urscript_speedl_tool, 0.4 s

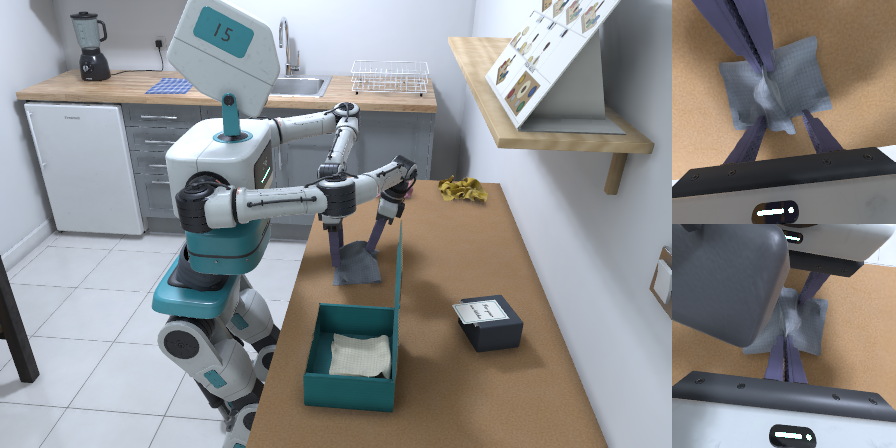R 106 799 1377, -30 95 4, 15 0 99, 4. L 9 833 1378, 8 100 -1, -14 0 -99, 69. Base. Camera 1673, 0 47 88, 100 0 0

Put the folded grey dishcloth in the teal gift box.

speedl(in_tool([0.004, -0.001, -0.015, 0.01, 0.03, 0.01]), a=5) # right
rq_move(254) # right
speedl(in_tool([-0.015, 0.005, -0.005, 0.00, -0.03, 0.00]), a=5) # left
rq_move(118) # left
set_base([0.000, 0.000, 0.000])
